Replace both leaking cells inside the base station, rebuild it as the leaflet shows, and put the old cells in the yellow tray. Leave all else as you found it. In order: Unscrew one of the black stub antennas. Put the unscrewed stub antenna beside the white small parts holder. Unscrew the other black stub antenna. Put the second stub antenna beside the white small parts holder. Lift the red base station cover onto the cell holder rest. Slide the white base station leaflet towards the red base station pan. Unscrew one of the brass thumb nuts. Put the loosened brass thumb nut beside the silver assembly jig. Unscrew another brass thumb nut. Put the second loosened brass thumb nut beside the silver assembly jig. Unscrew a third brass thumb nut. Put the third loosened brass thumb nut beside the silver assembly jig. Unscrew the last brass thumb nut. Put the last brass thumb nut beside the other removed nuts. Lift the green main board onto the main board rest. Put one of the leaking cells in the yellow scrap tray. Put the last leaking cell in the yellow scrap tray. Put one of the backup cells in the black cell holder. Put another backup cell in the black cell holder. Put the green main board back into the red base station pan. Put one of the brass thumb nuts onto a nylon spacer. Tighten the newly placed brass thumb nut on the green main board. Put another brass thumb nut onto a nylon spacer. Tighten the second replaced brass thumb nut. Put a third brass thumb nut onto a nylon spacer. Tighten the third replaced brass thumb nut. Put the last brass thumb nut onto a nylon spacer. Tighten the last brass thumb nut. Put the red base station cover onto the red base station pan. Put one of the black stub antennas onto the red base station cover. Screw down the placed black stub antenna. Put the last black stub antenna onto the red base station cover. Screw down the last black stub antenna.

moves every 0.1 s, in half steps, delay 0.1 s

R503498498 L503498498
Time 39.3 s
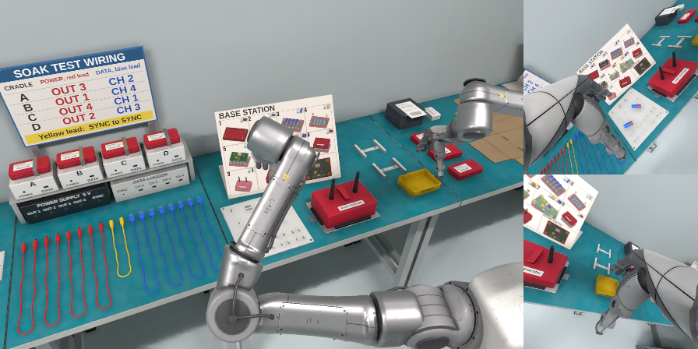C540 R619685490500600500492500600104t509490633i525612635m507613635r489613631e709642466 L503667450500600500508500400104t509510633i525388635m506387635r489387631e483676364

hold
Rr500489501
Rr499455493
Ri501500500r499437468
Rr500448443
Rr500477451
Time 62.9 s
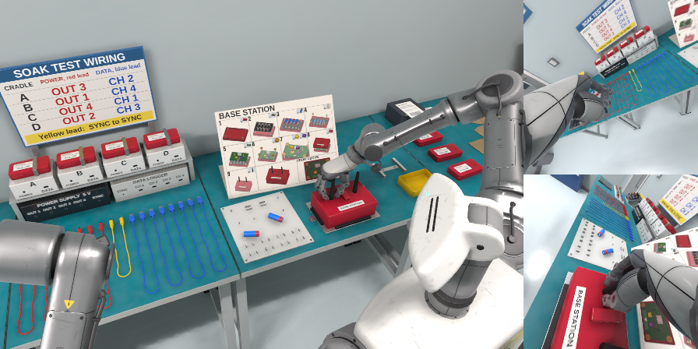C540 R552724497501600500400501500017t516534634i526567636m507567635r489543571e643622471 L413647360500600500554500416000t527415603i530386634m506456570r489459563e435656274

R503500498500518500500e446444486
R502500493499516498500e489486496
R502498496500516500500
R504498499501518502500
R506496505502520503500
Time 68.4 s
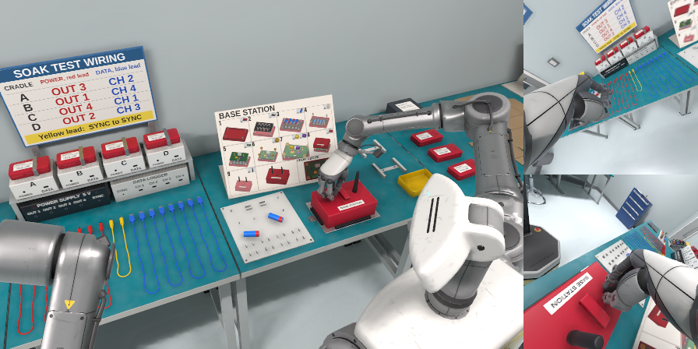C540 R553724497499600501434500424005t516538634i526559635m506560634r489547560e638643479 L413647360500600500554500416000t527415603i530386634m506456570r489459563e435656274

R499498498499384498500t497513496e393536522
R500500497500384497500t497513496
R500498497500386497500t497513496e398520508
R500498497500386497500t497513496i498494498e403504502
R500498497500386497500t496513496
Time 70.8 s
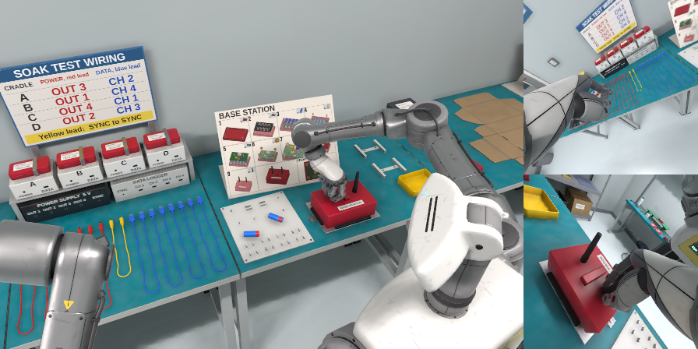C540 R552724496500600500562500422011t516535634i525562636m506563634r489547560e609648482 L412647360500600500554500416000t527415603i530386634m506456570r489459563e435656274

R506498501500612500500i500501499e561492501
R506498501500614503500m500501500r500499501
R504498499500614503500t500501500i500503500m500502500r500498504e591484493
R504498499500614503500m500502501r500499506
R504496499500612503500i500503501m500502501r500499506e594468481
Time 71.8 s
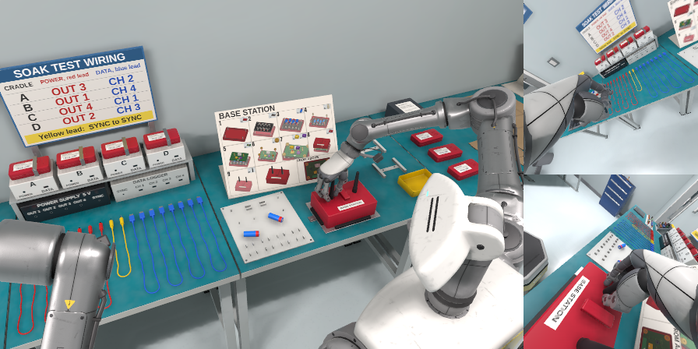C540 R552724497501600500407501464016t516535634i526567636m506567635r489544568e644634475 L413647360500600500554500416000t527415603i530386634m506456570r489459563e435656274

R502496496502550503500m500501500r500500502
R500498497501532502500e468444485
R502500499501522502500e456448486
R504500499500520500500e470466490
R505498496500520500500e510504500
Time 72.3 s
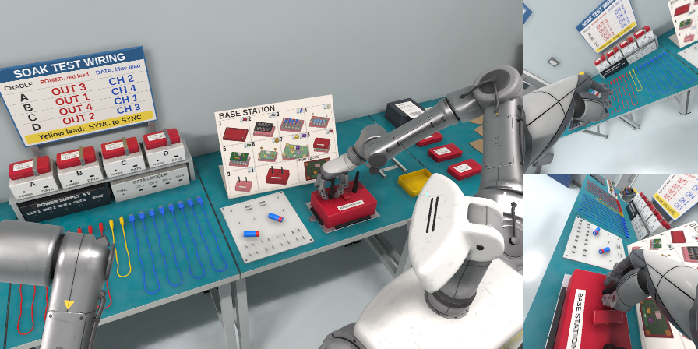C540 R552724497500600500400500509017t516534634i526567636m506568635r489544571e638616469 L413647360500600500554500416000t527415603i530386634m506456570r489459563e435656274

R502500493500520500500
R505500496500520503500e551556511
R504498502500520503500r500500501
R503498500501520502500
R502498499501522502500
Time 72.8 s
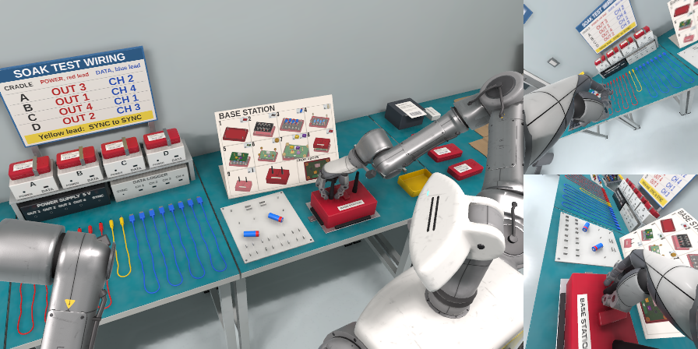C540 R552724497501600500404501526017t516534634i526567636m506568635r489544571e648626471 L413647360500600500554500416000t527415603i530386634m506456570r489459563e435656274

R502500499501532502500
R503500500500564500500
R503500500500594500500e495546516
R500498500501610502500
R499496498503614500500e428510528
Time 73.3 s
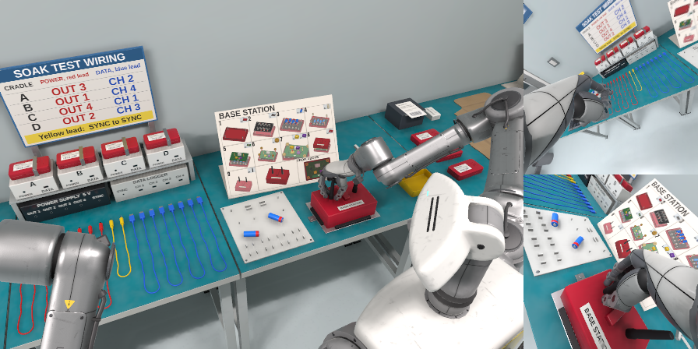C540 R553724497501600499425501566017t516534634i526567636m506568635r489544572e652635473 L413647360500600500554500416000t527415603i530386634m506456570r489459563e435656274

R500498497502614499500
R500498497502604499500
R500500497500576497500e417494517
R503498498502548496500
R504496499502522496500
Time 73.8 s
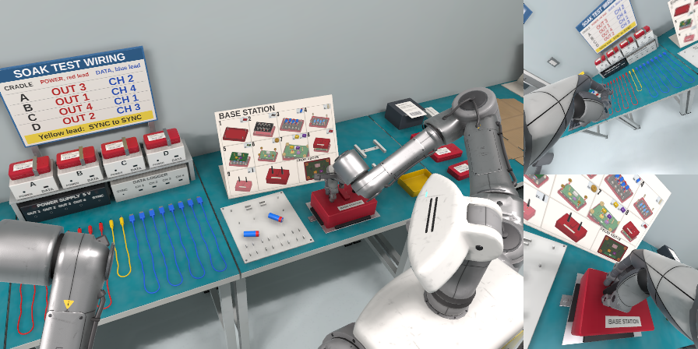C540 R552724497499600500510500599017t516534634i526567636m506568635r489544572e631636479 L412647360500600500554500416000t527415603i530386634m506456570r489459563e435656274

hold
R502500499
hold
hold
Rt500501500i500498500m500499500
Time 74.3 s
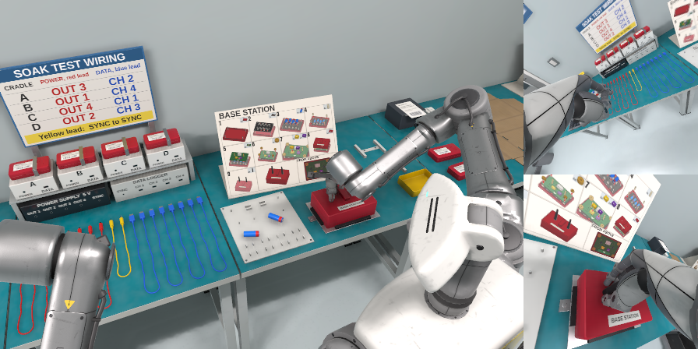C540 R552724497500600500516500599017t516534634i526567636m506568635r489544572e629636479 L413647360500600500554500416000t527415603i530386634m506456570r489459563e435656274

R503498500t501505500i500495500m500496500
Rt501506500i500494500m500495500
Rt501505500i500494500m500495500
Rt500500499i500493500m500495500
R504500499500498500500t500502499i500497499m500499499
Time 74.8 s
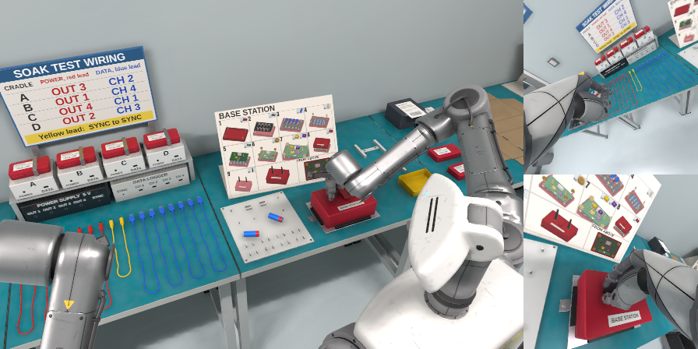C540 R552724497500600500516500599009t516537635i526562636m506563636r489544572e629636479 L413647360500600500554500416000t527415603i530386634m506456570r489459563e435656274

R504500499t501510497i499496498m500497498r500500499
R504500499498496501500t502517495i498495497m500495497r500500497
R503498500500488500500t502517495i498493497
R503498500500476500500t502517495i498492497m500494497r500500497
R503498500500454500500t502518494m500493497r500500497
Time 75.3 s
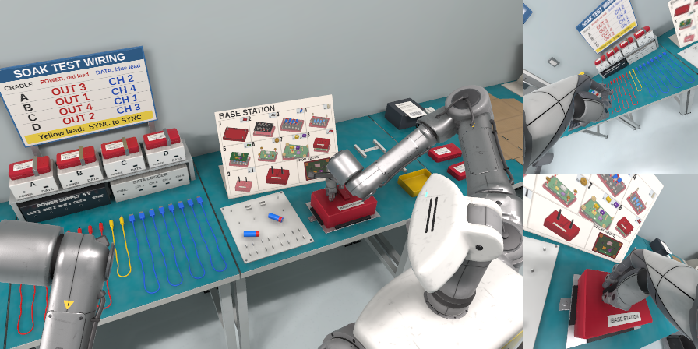C540 R552724497501600500511500599007t516538634i526561636m506562635r489544569e631636479 L412647360500600500554500416000t527415603i530386634m506456570r489459563e435656274

R504498502498434501500t502517494i498492497r500500497e563500487
R504498502500412503500t502517494r500500497
R503498500500396503500t502517494r500501497
R504498499501388502500t502517494r500501497e575490472
R504498499498390501500t501517494r500501497
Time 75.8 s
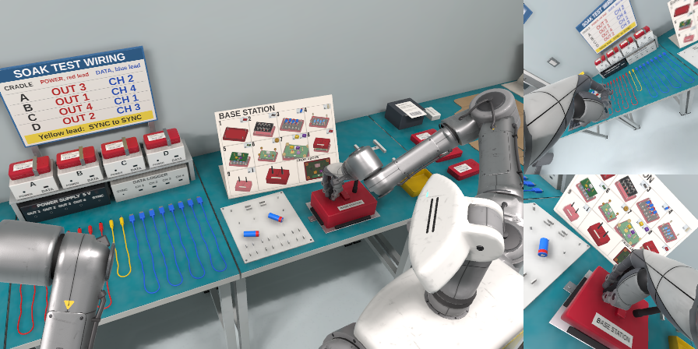C540 R552724497501600500450501587006t517539634i526560635m507561635r489544564e647637475 L413647360500600500554500416000t527415603i530386634m506456570r489459563e435656274

R503498500500412503500t501516494r500501497
R501498502500438503500t501516495i498491497
R502498499500452503500t501516495r500501499
R500500497498456501500t501516495e451436495
R499502496498456501500t501516494i498492497
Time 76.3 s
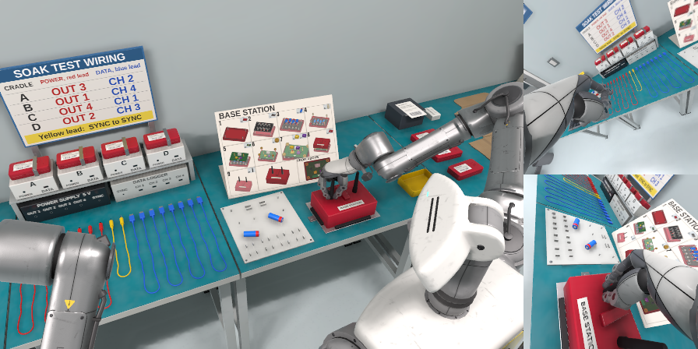C540 R552724497500600500404500529005t517539634i526560636m507561635r489546560e648626471 L413647360500600500554500416000t527415603i530386634m506456570r489459563e435656274

R501498507503466500500t501516494e428436495
R501498504502472499500t501517494
R503500498499474498500t501517494m500496498
R503500498499472498500t501517495
R502498499500474500500t501517495
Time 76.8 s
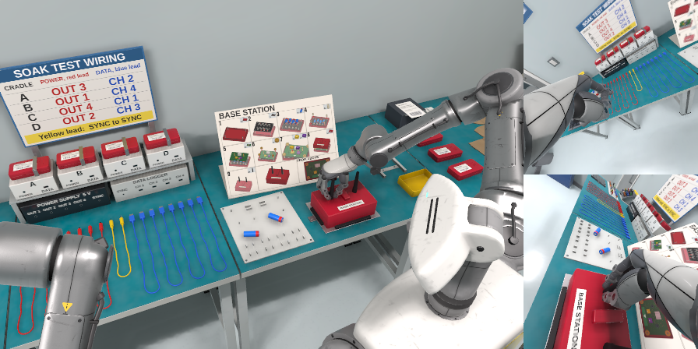C540 R552724497500600500400500502005t517539634i526560635m507561635r489546560e644622471 L412647359500600500554500416000t527415603i530386634m506456570r489459563e435656274

R502498499500474500500t501516495m499494498
R502498499500474500500t501516494
R502498499499474498500t501516494
R500498500499472498500t501516494
R500498500500444500500t501516495
